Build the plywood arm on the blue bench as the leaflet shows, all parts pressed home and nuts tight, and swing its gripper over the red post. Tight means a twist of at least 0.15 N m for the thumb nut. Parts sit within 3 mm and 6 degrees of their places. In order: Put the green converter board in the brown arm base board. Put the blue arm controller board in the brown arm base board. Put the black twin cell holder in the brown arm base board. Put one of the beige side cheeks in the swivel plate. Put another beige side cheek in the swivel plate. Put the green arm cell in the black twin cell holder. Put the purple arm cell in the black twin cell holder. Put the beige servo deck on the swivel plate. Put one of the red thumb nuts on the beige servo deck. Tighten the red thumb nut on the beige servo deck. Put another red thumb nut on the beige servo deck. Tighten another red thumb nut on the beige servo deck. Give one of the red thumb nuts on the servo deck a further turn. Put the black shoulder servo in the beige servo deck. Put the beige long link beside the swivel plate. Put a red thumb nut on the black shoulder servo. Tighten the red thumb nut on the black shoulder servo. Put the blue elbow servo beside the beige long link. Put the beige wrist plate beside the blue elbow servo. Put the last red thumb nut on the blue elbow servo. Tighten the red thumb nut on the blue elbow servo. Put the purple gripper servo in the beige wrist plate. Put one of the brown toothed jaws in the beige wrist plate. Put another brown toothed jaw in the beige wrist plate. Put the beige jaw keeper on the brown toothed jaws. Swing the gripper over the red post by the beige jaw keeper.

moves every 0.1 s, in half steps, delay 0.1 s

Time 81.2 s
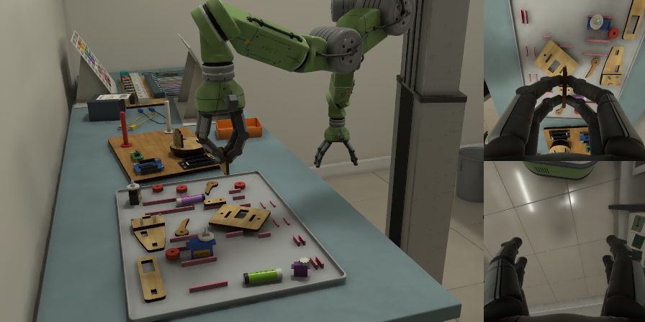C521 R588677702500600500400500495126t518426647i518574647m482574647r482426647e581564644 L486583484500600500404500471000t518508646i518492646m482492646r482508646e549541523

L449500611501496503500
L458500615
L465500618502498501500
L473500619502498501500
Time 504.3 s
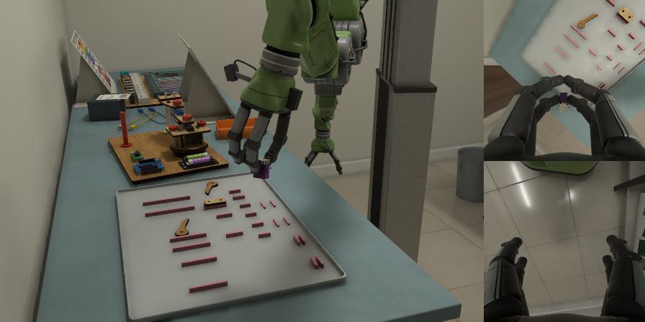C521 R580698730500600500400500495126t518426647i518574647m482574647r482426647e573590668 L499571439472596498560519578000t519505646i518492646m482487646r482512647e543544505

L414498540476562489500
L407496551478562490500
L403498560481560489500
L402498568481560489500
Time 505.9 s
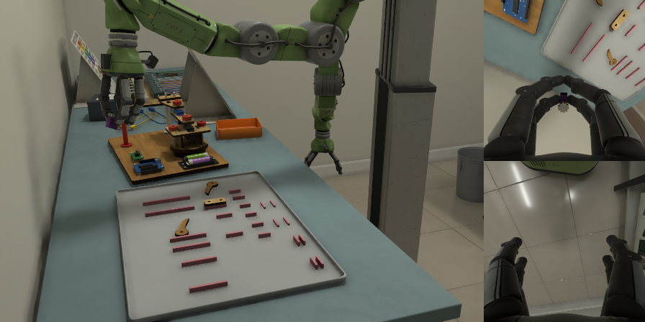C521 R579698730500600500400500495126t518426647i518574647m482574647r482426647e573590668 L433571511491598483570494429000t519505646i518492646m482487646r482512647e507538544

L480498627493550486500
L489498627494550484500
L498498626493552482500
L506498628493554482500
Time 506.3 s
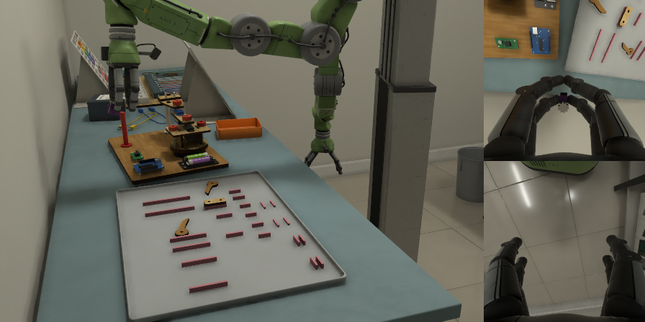C521 R580698730500600500400500495126t518426647i518574647m482574647r482426647e573590668 L429571538496598480538483409000t519505646i518492646m482487646r482512647e504535558

Re500500500 L515498627496556480500e507470562
L523498624496558479500e509472559
L530500619497560477500
L536500610495562476500
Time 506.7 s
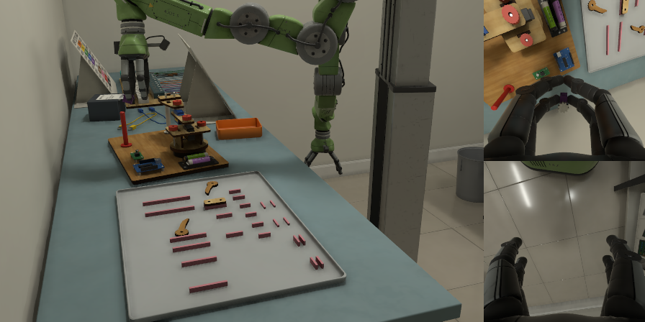C521 R580698730500600500400500495126t518426647i518574647m482574647r482426647e573590668 L432571565501597476494476403000t519505646i518492646m482487646r482512647e506530571

L540498601498562475500e511488549
L542498593499562473500e509492543
Re499500502 L543500585501560474500e510486542
L545498575501560474500e514484537
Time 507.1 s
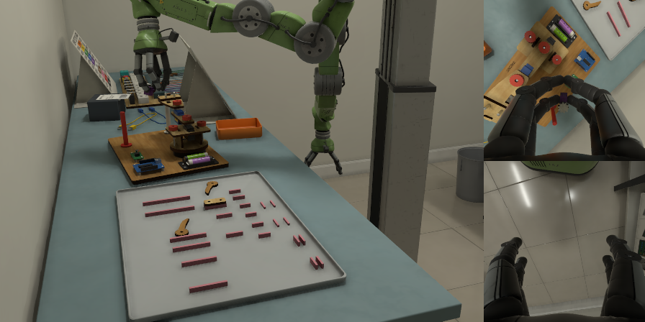C521 R580698730500600500400500495126t518426647i518574647m482574647r482426647e573590668 L441571587507596472448479417000t519505646i518492646m482487646r482512647e509527582

Re500500500 L541500564501560472500e509484533
L527502543502554477500e503490523
L512502518502532486500
hold
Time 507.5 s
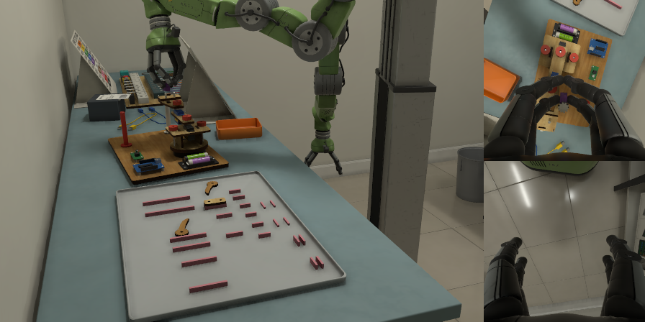C521 R580698730500600500400500495126t518426647i518574647m482574647r482426647e573590669 L448571599511594468417491445000t519505646i518492646m482487646r482512647e511524589

hold
hold
hold
hold
hold
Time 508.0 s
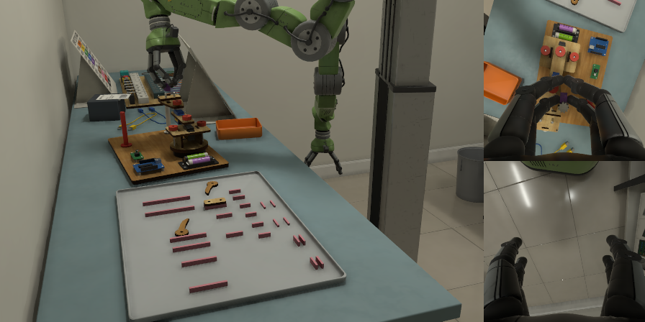C521 R580698730500600500400500495126t518426647i518574647m482574647r482426647e573590668 L448571599512594469416492446000t519505646i518492646m482487646r482512647e511524589

L502500495
hold
hold
L502498496
hold
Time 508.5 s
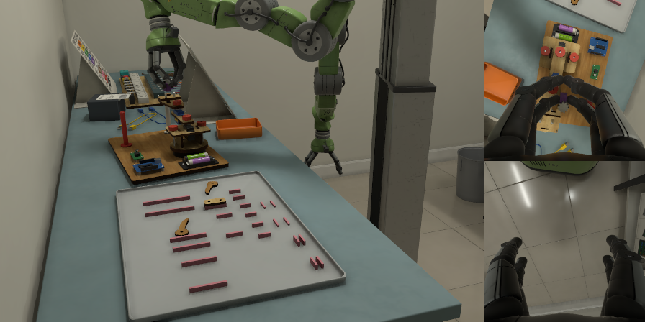C521 R580698730500600500400500495126t518426647i518574647m482574647r482426647e573590668 L448572598512594469416492446000t519505646i518492646m482487646r482512647e511524589

L501498498
hold
L500502511501506498500
L496506529501514494500
L494510539500520491500
L494512537500522489500
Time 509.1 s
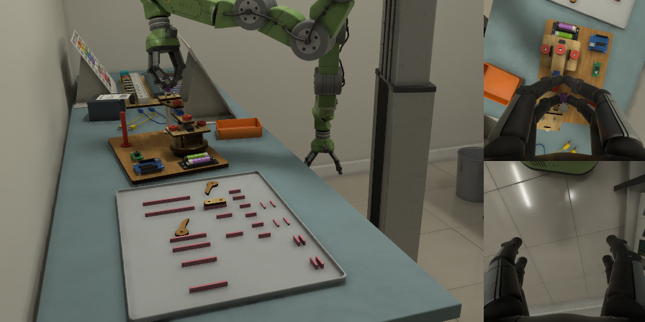C521 R580698730500600500400500495126t518426647i518574647m482574647r482426647e573590668 L447572601512594468413494450000t519505646i518492646m482487646r482512647e509524591

L497520527501516494500
L497526516503508499500
L499528506
L502524501
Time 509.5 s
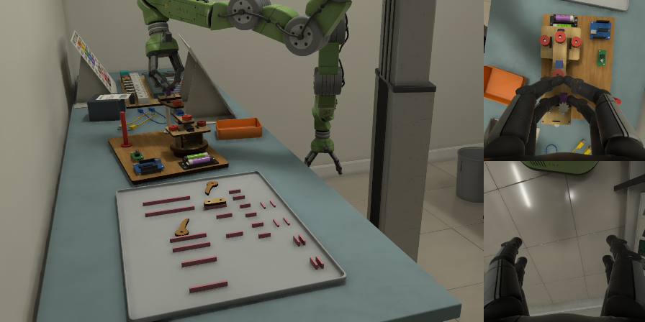C521 R579698730500600500400500495126t518426647i518574647m482574647r482426647e573590668 L445577608514593467408499460000t519505646i518492646m482487646r482512647e506525595

L503516499500500500500
hold
hold
hold
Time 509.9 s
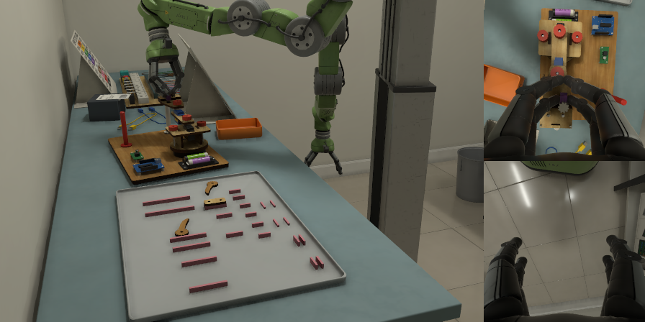C521 R580698730500600500400500495126t518426647i518574647m482574647r482426647e573590668 L445580608514593467408499461000t519505646i518492646m482487646r482512647e506528595

hold
L503502497500498500500
L503506499
L501508498500498500500
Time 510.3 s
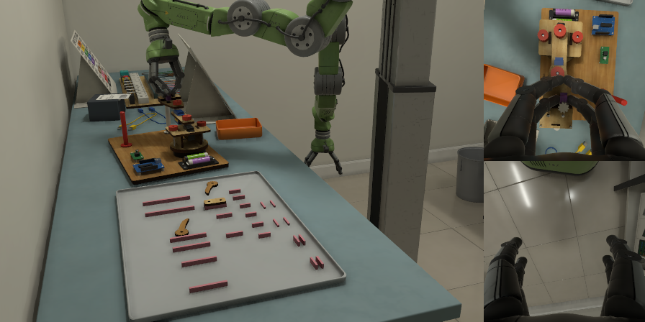C521 R580698730500600500400500495126t518426647i518574647m482574647r482426647e573590668 L445581608514593467408499460000t519505646i518492646m482487646r482512647e506528595

L501506498
L502504496
L503506497
L503508497
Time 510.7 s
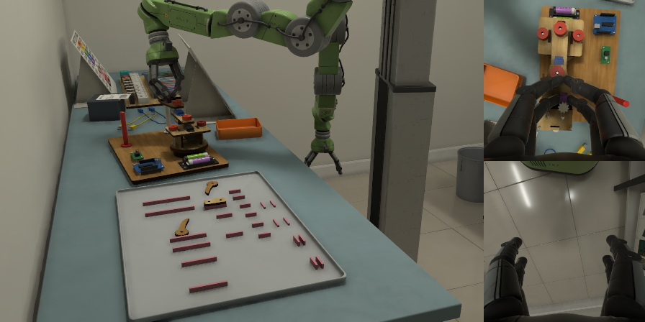C521 R580698730500600500400500495126t518426647i518574647m482574647r482426647e573590668 L445582608514593467409499459000t519505646i518492646m482487646r482512647e506530595

L503508499
hold
hold
hold
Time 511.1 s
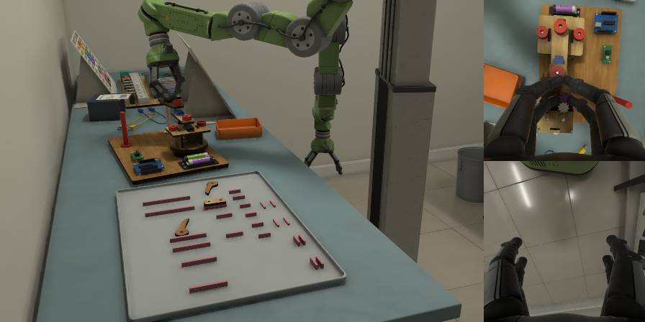C521 R580698730500600500400500495126t518426647i518574647m482574647r482426647e573590668 L445584608514593467409499459000t519505646i518492646m482487646r482512647e506531595

hold
hold
Lt500499499i500502499m500503499r500497498
Lt500506500i500496500m500499499r500501499
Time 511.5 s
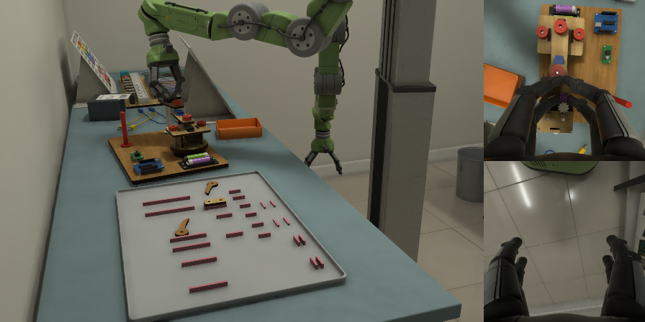C521 R580698730500600500400500495126t518426647i518574647m482574647r482426647e573590668 L445584608514593467409499459000t519505646i518492646m482487646r482512647e506531595

Lt500514500i500489500m500495500r500507500
L503496497t500515501i500487501m500494501r500508501
L503486497m500494501r500507501
L503476499
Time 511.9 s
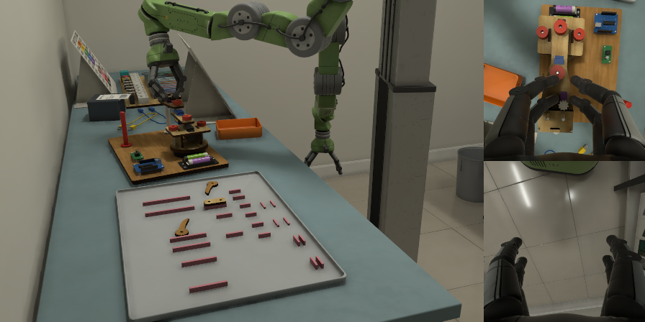C521 R580698730500600500400500495126t518426647i518574647m482574647r482426647e573590668 L446583608514593467409499459020t519519646i518482646m482482647r482518647e506531595

L499474506t500501500i500498500
L496480514
L498490510t500499500i500501500
hold
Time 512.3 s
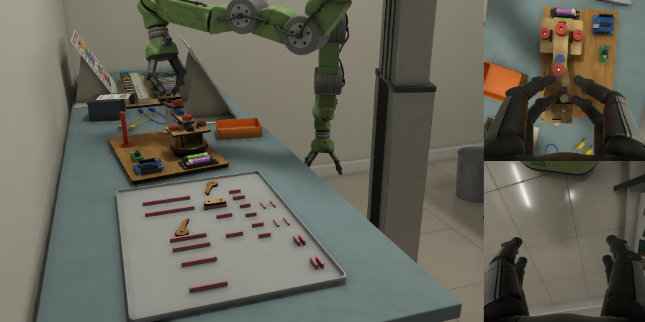C521 R580698730500600500400500495126t518426647i518574647m482574647r482426647e573590668 L445579610514593467409499459026t519521647i518479647m482480647r482520647e505527596

hold
hold
hold
hold
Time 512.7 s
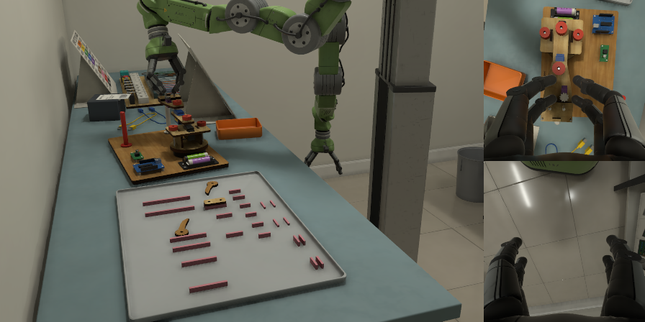C521 R580698730500600500400500495126t518426647i518574647m482574647r482426647e573590668 L445579610514593467409499459024t519520647i518480647m482479647r482520647e505527597

hold
Lt500495500i500506500m500506500r500494500
hold
Lt500495500m500506500r500494500
Lt500495500i500506500m500506500r500494500
Lt500495500i500506500m500506500r500494500
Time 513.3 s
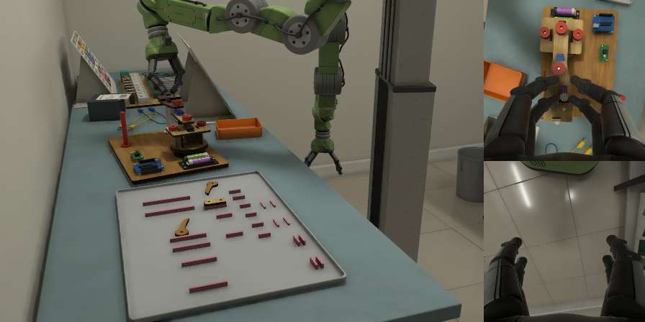C521 R580698730500600500400500495126t518426647i518574647m482574647r482426647e573590668 L445579610514593467409499459014t519515647i518485647m482485647r482515647e505527597

Lt500495500i500506500m500506500r500494500
Lt500495500i500506500m500506500r500494500
Lt500495500i500506500m500506500r500494500
Lt500495500
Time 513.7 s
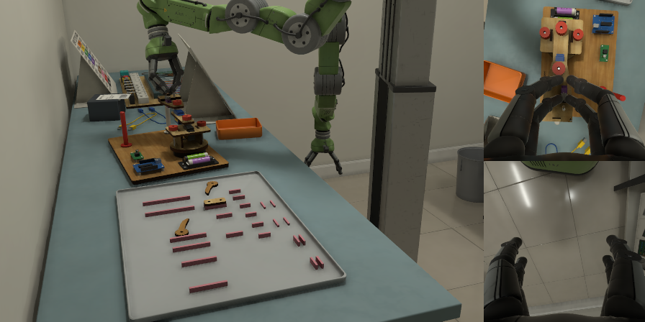C521 R580698730500600500400500495126t518426647i518574647m482574647r482426647e573590668 L445579610514593467409499459002t519509647i518491647m482491647r482509647e505527597

Lt500496498i500506497m500507497r500493497
Lt500492496i500512494m500513494r500487494
Lt500495498i500507497m500508497r500493497
L501502498i500507497r500493497
L501506498m500507497
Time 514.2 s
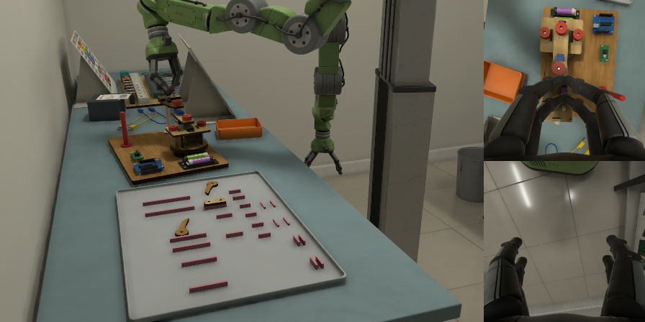C521 R580698730500600500400500495126t518426647i518574647m482574647r482426647e573590668 L445579610514593467409499459000t519506647i518494647m482494647r482506647e505527597

L503508499t500496498i500507497
L503508497m500507497r500494497
L502508496i500506497
L502510496m500506497
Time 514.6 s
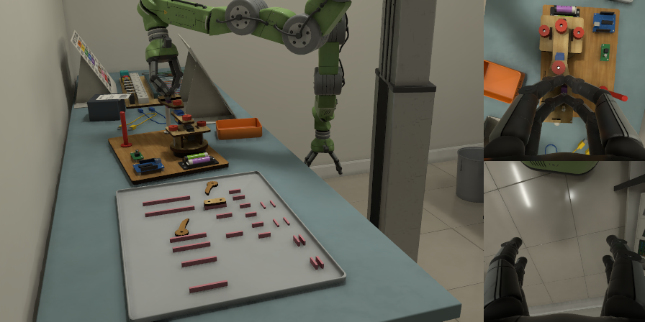C521 R580698730500600500400500495126t518426647i518574647m482574647r482426647e573590668 L445580611514593467409499459000t519506647i518494647m482494647r482506647e505528597

L502510496t500497498
hold
L503504497i500506498r500494498
L503492497m500505498
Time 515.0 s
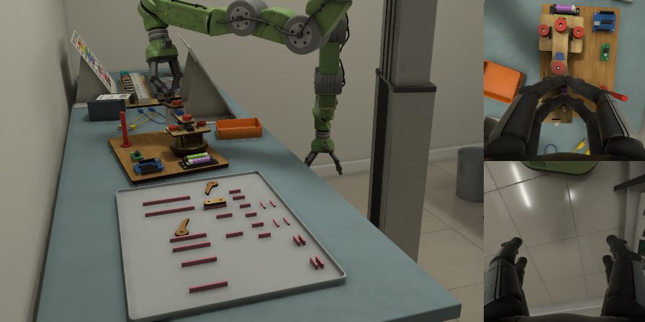C521 R580698730500600500400500495126t518426647i518574647m482574647r482426647e573590669 L445581611514594467409499459000t519507646i518494647m482494647r482506647e505529597

L503486497504500502500i500505498r500495498
L502482496513500506500
L504482495522500510500
L505482494526500511500
